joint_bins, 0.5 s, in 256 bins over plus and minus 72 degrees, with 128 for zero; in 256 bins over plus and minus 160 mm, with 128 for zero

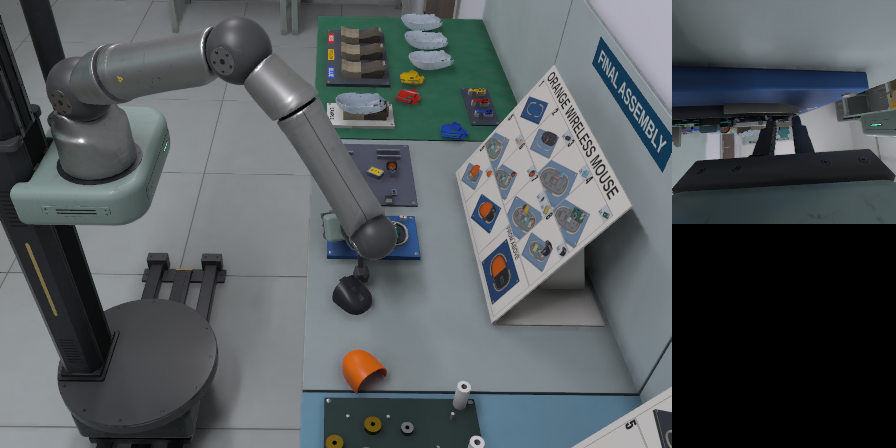R joints 24 61 -5 82 44 89 25, 526 -87 826, -22 83 -51, -97 -26 0, 21. Torso joints 497. Base. Camera 494 -1045 1648, 2 75 -66, 100 0 2

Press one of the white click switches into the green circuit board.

103 102 113 156 116 77 136 48 128 128 128 128
